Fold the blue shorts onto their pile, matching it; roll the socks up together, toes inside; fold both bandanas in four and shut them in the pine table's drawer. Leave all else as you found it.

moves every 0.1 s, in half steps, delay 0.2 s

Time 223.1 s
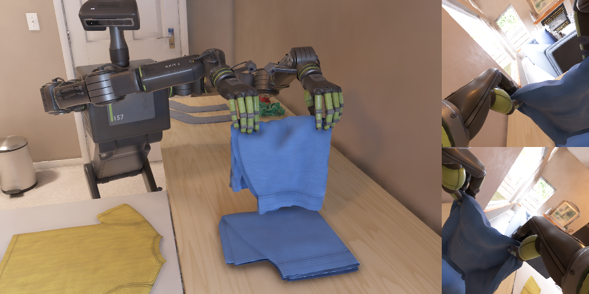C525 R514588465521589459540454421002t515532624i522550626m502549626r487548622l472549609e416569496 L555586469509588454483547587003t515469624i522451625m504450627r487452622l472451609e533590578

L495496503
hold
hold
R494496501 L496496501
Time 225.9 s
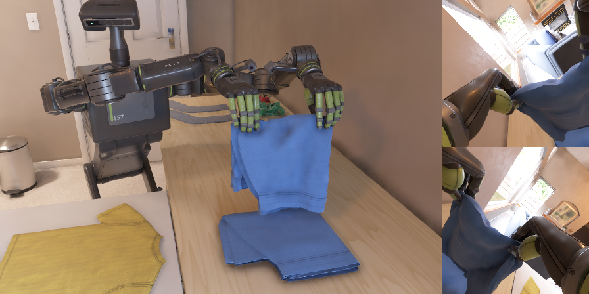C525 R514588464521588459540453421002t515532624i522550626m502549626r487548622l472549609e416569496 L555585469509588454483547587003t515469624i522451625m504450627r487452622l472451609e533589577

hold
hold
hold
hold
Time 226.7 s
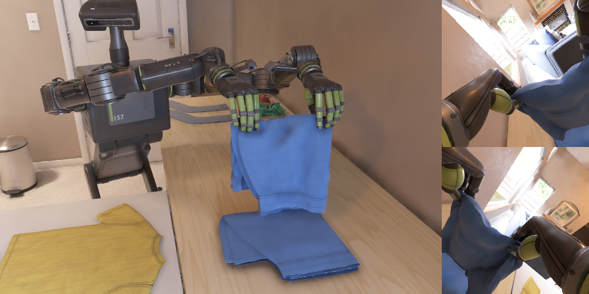C525 R514588464521588459540453421002t515532624i522550626m502549626r487548622l472549609e416569496 L555585469509588454483547587003t515469624i522451625m504450627r487452622l472451609e533589577

hold
hold
hold
hold
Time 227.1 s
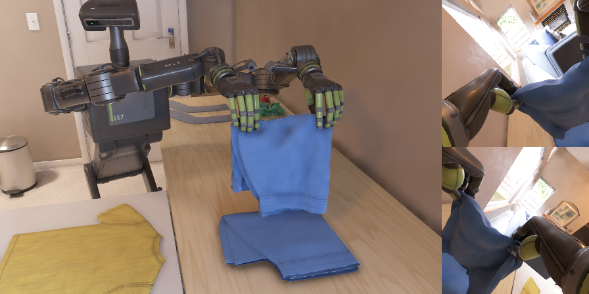C525 R514588464521588459540453421002t515532624i522550626m502549626r487548622l472549609e416569496 L555585469509588454483547587003t515469624i522451625m504450627r487452622l472451609e533589577

R496496501500498500500
R493494496500492500500 L498494500
R489494492500484500500 L499494496498502500500
R490494488500478500500 L499494494498504500500
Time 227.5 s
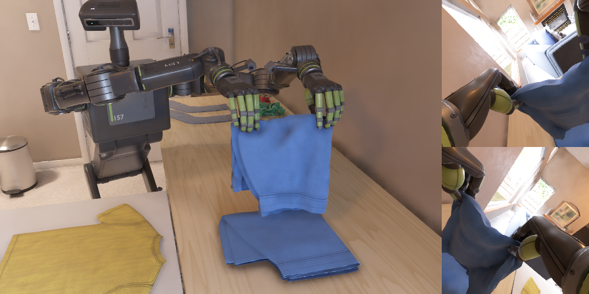C525 R514587464522589459541453421002t515532624i522550626m502549626r487548622l472549609e416569496 L555585469509588454483547587003t515469624i522451625m504450627r487452622l472451609e533589577

R492494488500478500500 L500494492
R492494490498478500500 L499494494498502500500
R491494492498478500500e472492480 L501494496498502500500
R492494490500478500500e471484484 L501494496498504500500
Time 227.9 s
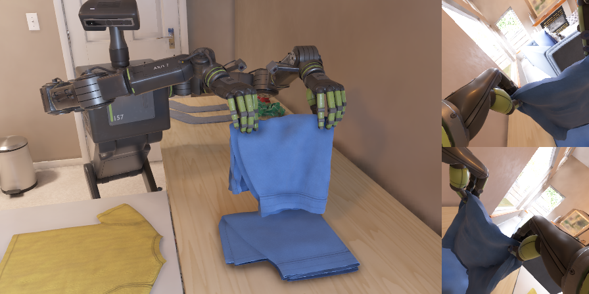C525 R513587461528588463554453430002t516532624i522550626m502549626r487548622l472549609e409570489 L556585467508588453485548587003t515469624i522451625m504450627r487452622l472451609e533589575

R490492490500478500500e471490484 L501492494
R490494490500480500500 L500494492498502500500
R490492488500480500500 L499496494498502500500
R492492488500478498500 L501494494498502500500
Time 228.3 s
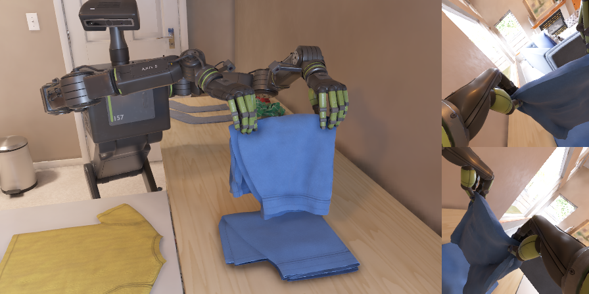C525 R512586459533588467563453438002t516533624i522551626m502549626r487548622l472549609e404568486 L556584465507587452486548586003t515469624i522451625m504450627r487452622l472451609e532589573

R492494490500478498500 L503496495498502500500
R490496490500478500500 L501494494498504500500
R490494488500480500500 L501496496
R491494492500488500500
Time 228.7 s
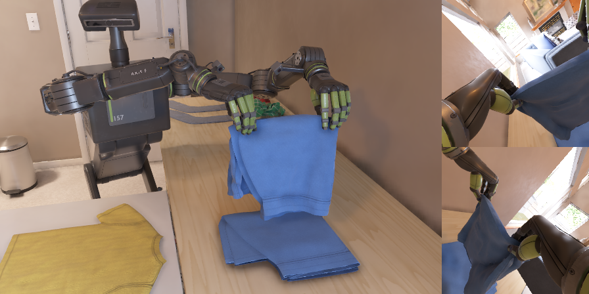C525 R511586457538588473572453449002t517533624i522551626m502548626r487548622l472549609e399570482 L557584463507587451488550586003t515469624i522451625m504450627r487452622l472451609e531589572

L500494502
hold
hold
hold
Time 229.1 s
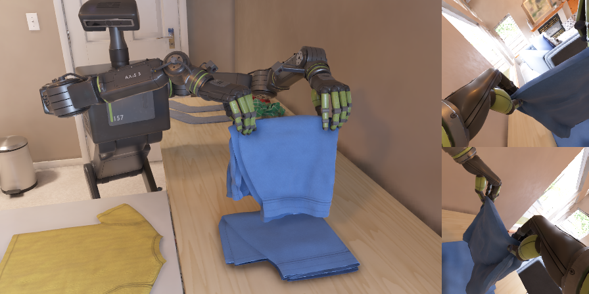C525 R511585456540588476576453455002t517533624i522552626m502548626r487547622l472549609e397572480 L557584462506587450489550586003t515468624i522451625m504450627r487452622l472451609e531589570

R494498499500500500500
hold
hold
hold
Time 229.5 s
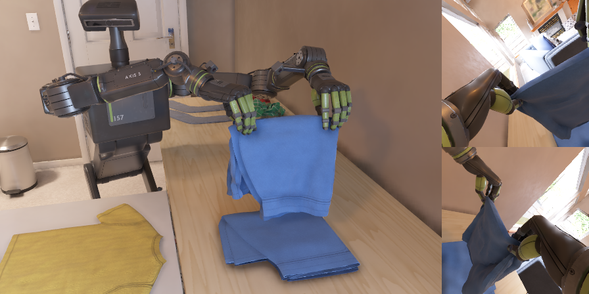C525 R511585456541588476576453455002t517533624i522552626m502548626r487547622l472549609e397572480 L557584462506587450489550586003t515469624i522451625m504450627r487452622l472451609e531589570

hold
hold
hold
hold
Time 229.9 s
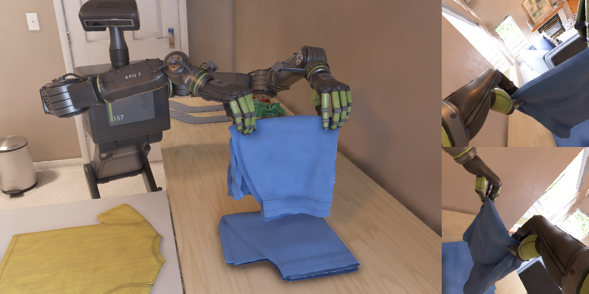C525 R511585456541588476576453455002t517533624i522552626m502548626r487547622l472549609e397572480 L557584462506587450489550586003t515469624i522451625m504450627r487452622l472451609e531589570

hold
hold
hold
hold
